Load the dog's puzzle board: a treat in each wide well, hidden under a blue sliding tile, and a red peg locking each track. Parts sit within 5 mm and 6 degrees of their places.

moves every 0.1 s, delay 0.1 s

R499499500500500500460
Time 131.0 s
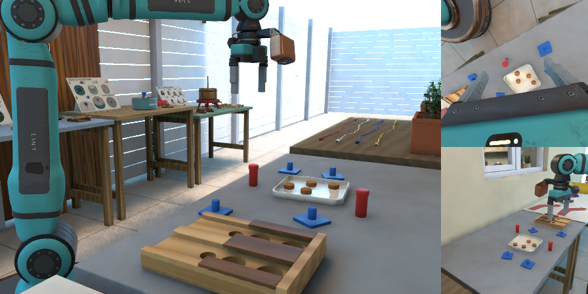C511 R522510519500600500569500572110

R501501497500501500460
R505506491500503500460
R513514482500508500460
R521522472500514500476
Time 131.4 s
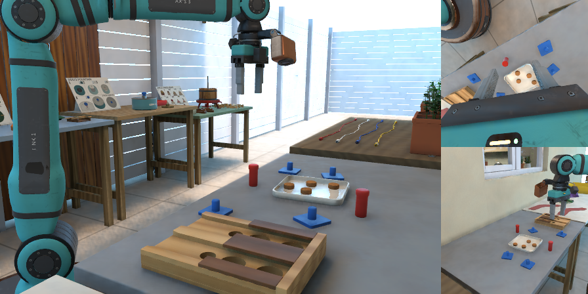C511 R523511518500600500570500571058

R527529465500520500500
R530533461500523500500
R530534459500524499500
R531534459499524499500
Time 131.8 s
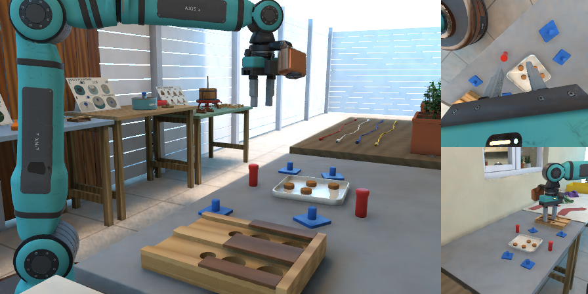C511 R531520508499600501583500555044

R531534458499525499500
R531534459499525500500
R531536459500525500500
R530537460500524500500
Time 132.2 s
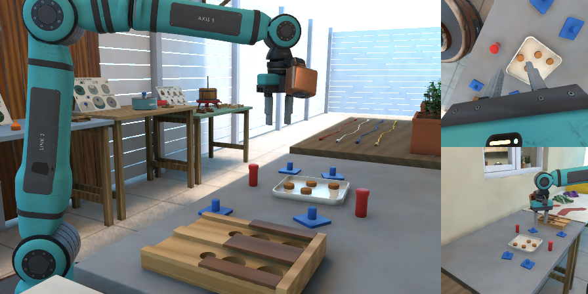C511 R541531495500600500595500531044

R529540462499524499500
R527543464499524500500
R524546468499524500500
R520549473500524500500
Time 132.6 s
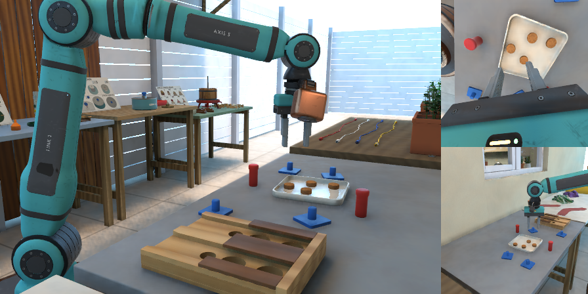C511 R550544483500600500600500506044

R514545480500521499500
R508537488500515499500
R504525493499509499500
hold
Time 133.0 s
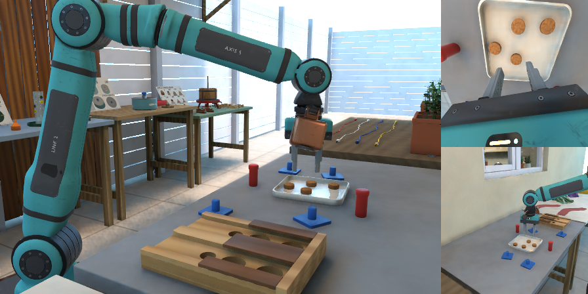C511 R555558477500600501599500484044

R499505499
hold
hold
hold
hold
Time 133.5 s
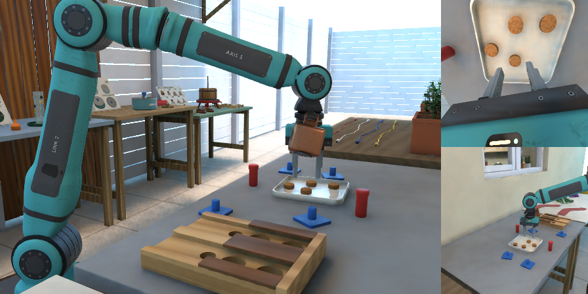C511 R556561477500600500598500482044

hold
R498497500
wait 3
R499500500
R499509500
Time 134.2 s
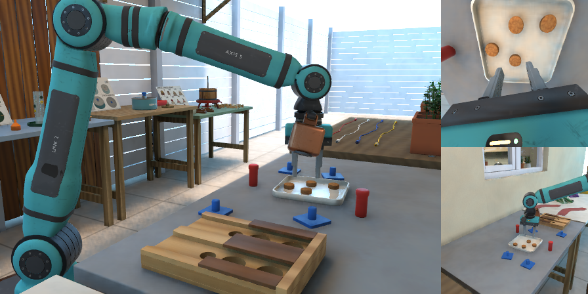C511 R555560477500600500598500482044

R500519501
R500524501
R500523501
R499516500
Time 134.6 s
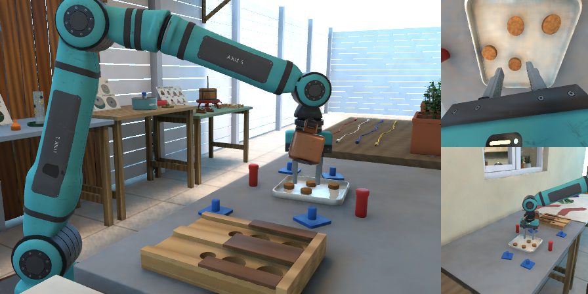C511 R556566477500600500598500482044

hold
hold
R499500500
hold
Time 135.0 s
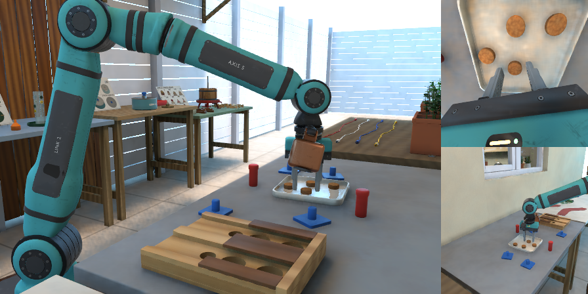C511 R556569477500600500598500482044

hold
R499499500500500500479
hold
hold
hold
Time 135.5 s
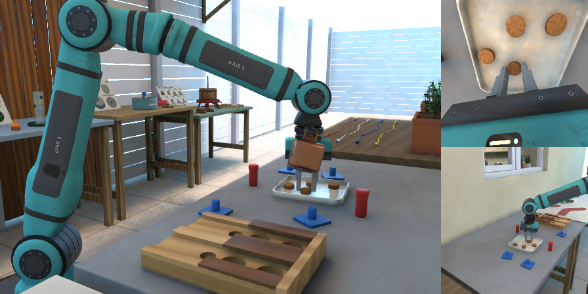C511 R556569477500600500598500482025

R499493500
R499484500
R497471493500502500500
R493458482500504500500
R488456465500506500500
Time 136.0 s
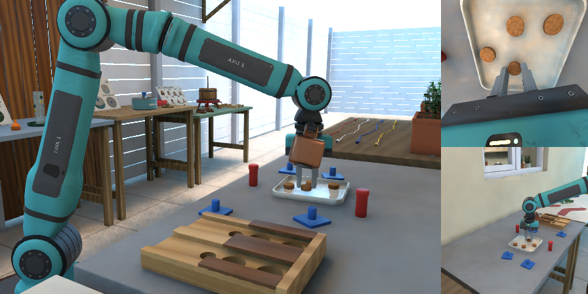C511 R556566476500600500598500482025

R483462450500507500500
R480474438500508500500
R478486432500508500500
R477493429500508500500
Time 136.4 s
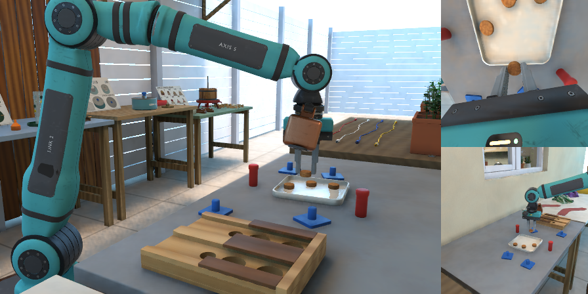C511 R552554464500600500597500475025

R477496427500508500500
R477498427500508500500
R477499426499508500500
R477499426499508500500
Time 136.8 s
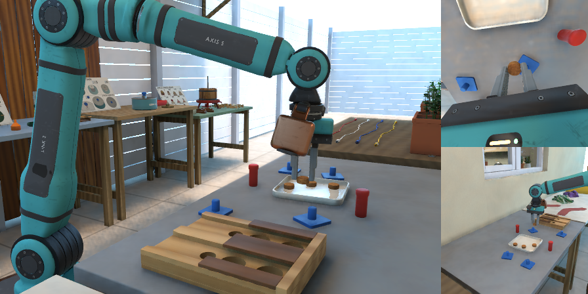C511 R545553442500600501594500467025

R477499426499508500500
R477499427499508500500
R477500427499508500500
R477501427499508500500
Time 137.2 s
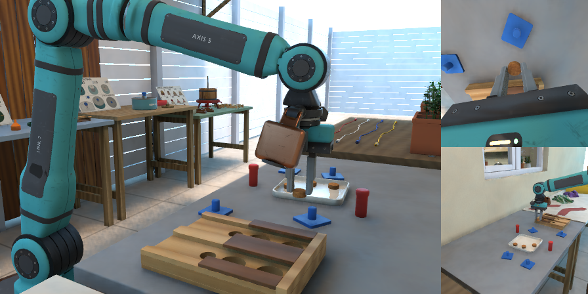C511 R539553419500600501591500459025

R477504428499508500500
R480507437499506501500
R484510453499504501500
R490510470
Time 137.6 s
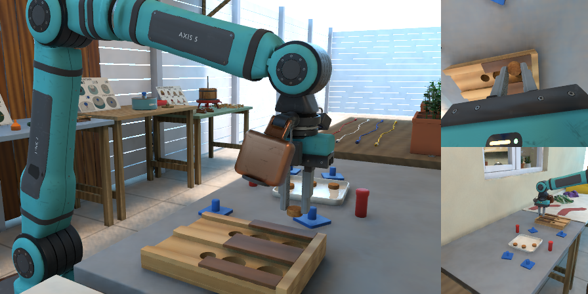C511 R532554397500600501588500452025

hold
R497503494500501500500
R498500498
hold
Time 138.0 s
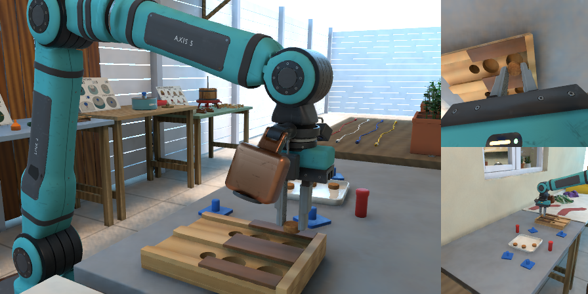C511 R530557390500600500587500450025

hold
hold
R499509501
R499519501
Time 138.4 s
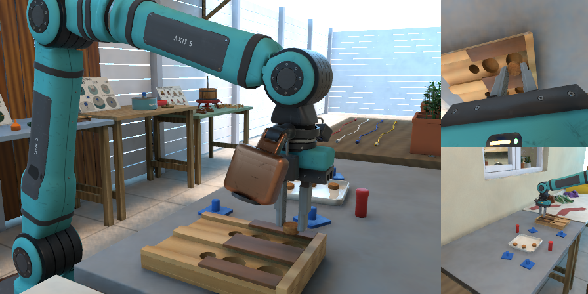C511 R530557389500600501586500450025

R500525501
R499523501
R499515501
hold
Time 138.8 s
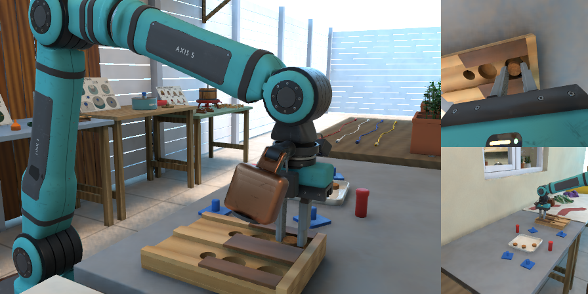C511 R530564390500600501586500450025

hold
hold
hold
R499499500499500500504
hold
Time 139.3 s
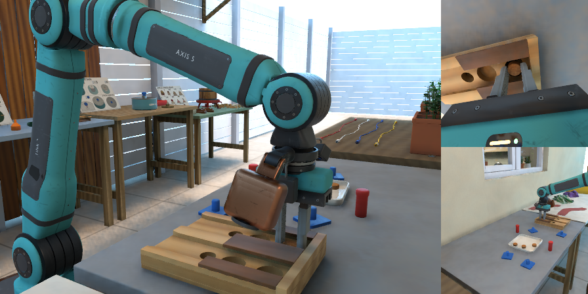C511 R530565390500600500586500450025

hold
hold
R500497500
R500489500
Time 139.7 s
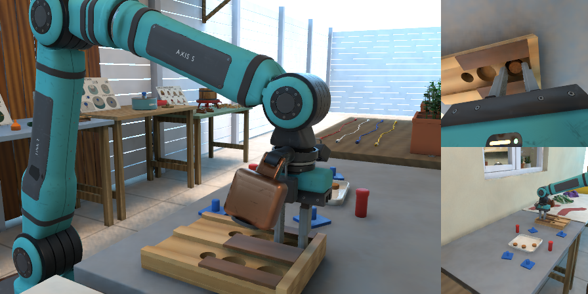C511 R530565390500600500586500450029

R501480504
R505474520
R511473540
R517479557
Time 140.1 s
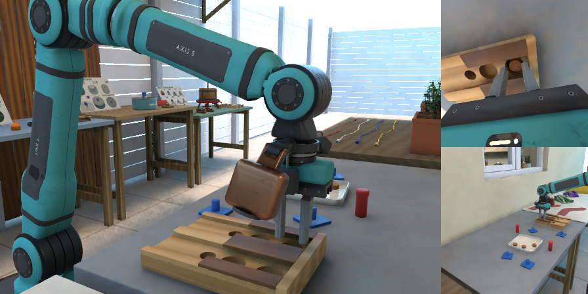C511 R530561391500600500586500450029

R520486567
R522494571
R522497573
R523498573501500499500
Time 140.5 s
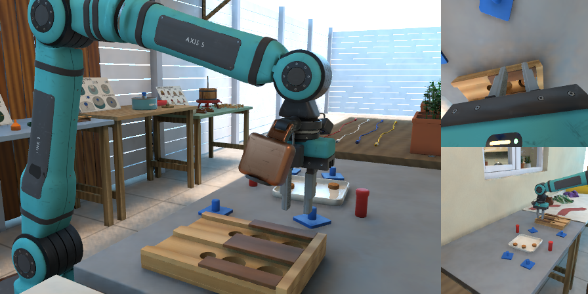C511 R536556409499600499586500450029

R522499574
R522499574
R522500574
R522500574
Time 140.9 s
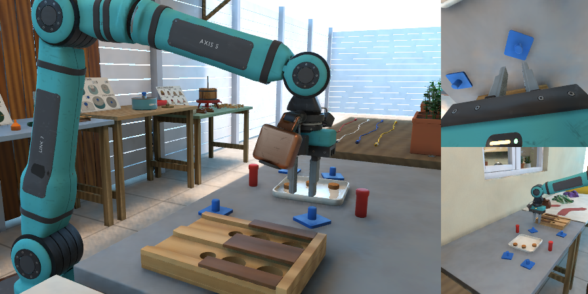C511 R543556432500600499586500450029

R523500573
R523499573
R523499573
R522499574
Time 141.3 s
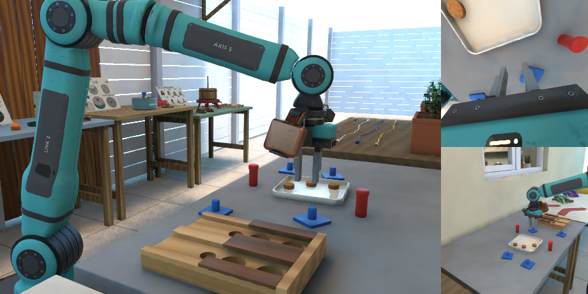C511 R551556455500600499586500450029

R522501574
R522503573
R521505568
R516509555
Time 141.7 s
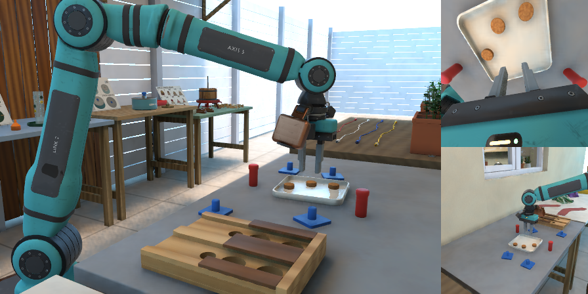C511 R558557477500600499586500450029

R512511539
R506508522
hold
R500501504
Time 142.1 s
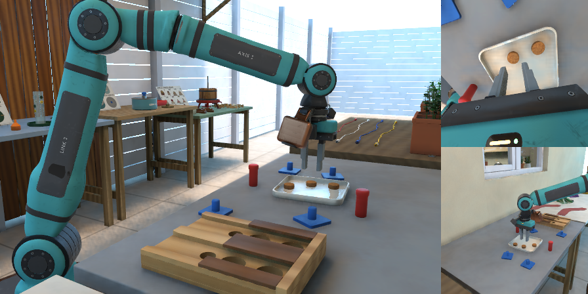C511 R563560492500600499586500450029

hold
hold
hold
R499510501500500500515
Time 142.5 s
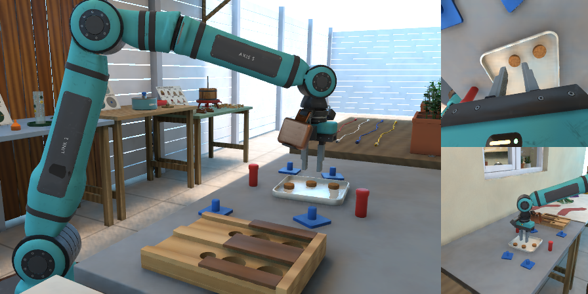C511 R563560493500600500586500450029

R500520501
R500526501
R500524501
R499516500
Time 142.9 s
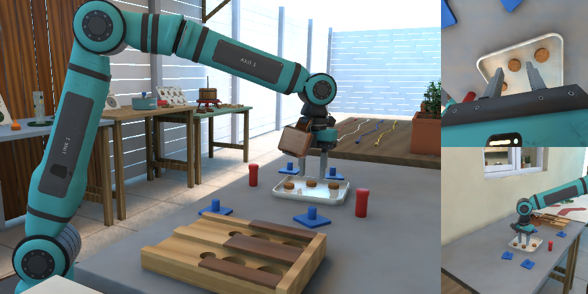C511 R563566493500600500586500450044

hold
R499502500
hold
hold
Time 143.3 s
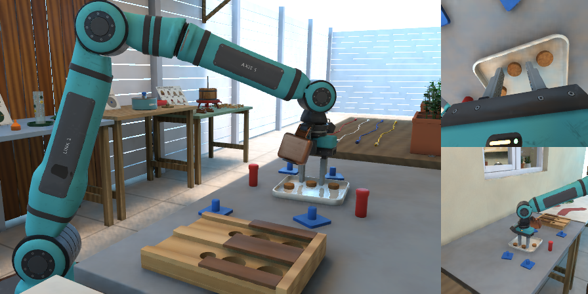C511 R563570493500600500586500450044

R498498500500500500480
hold
hold
R499498500500500500496
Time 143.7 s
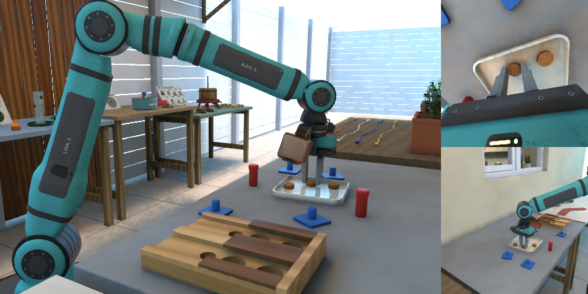C511 R563570493500600500586500450025

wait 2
R499497500500500500496
R499489500500500500508
R498478498
R493464487
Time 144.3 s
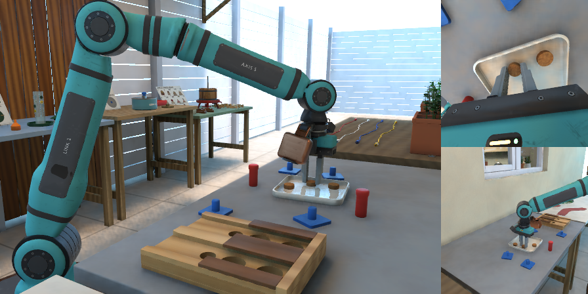C511 R563569493500600500586500450024

R486456473
R478459456
R472469444
R468482436
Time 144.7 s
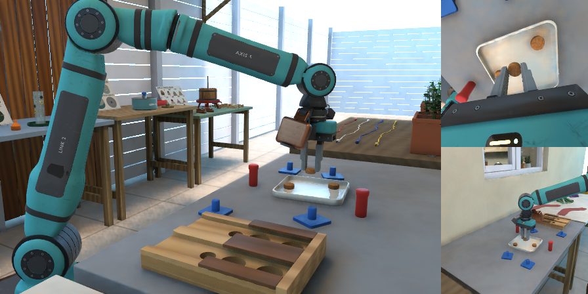C511 R560558487500600500586500450025

R466491432
R465496431
R465498430
R465498430
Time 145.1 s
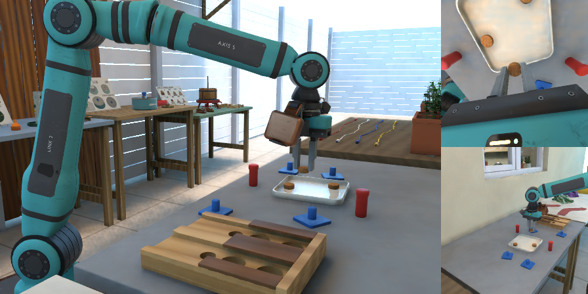C511 R551554466500600501586500450025

R465499430
R465499430
R465499430
R464499429
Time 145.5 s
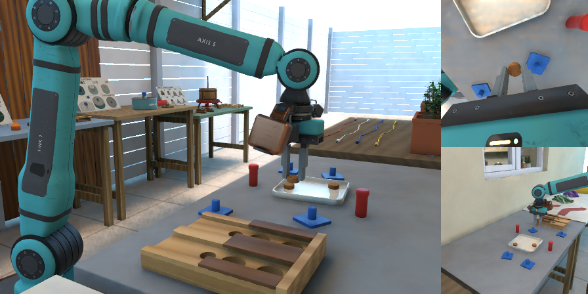C511 R540553445500600501586500450025

R464499429
R465499429
R465500430
R466503431
